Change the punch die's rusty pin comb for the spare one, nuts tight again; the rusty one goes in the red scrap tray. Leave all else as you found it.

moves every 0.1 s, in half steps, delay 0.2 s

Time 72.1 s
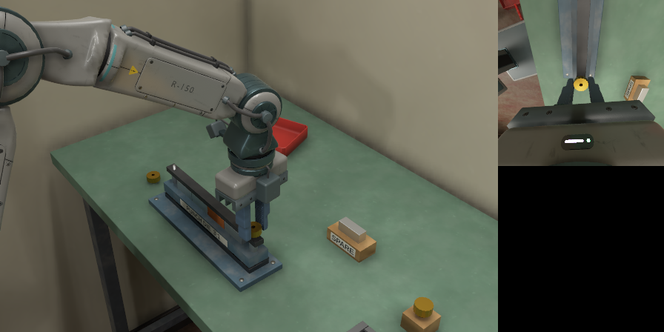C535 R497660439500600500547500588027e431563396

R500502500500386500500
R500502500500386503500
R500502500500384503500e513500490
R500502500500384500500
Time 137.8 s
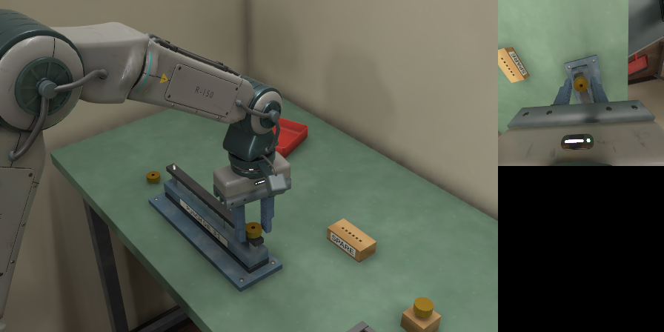C535 R497661438500600500423500436036e444561382

R500500500500432500500
R500500500500474500500
R500500500
hold
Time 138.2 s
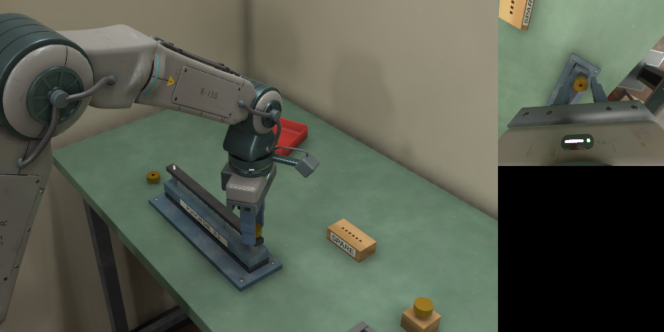C535 R497661439500600500475500403036e446561380

R500500500500502500486
R500500500
hold
hold
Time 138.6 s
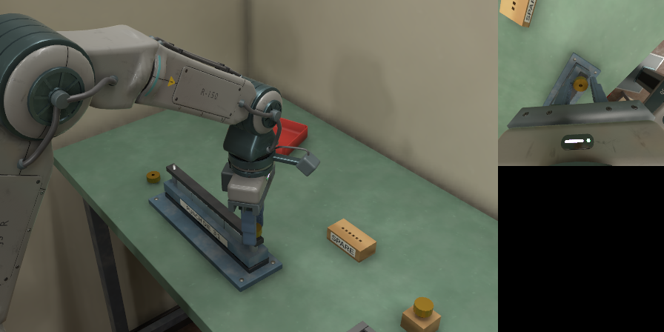C535 R497661439500600500474500403027e446561380

R499500499500508500494
R499500499500546500500e490498513
R499500499500588500500
R500500500500610500500
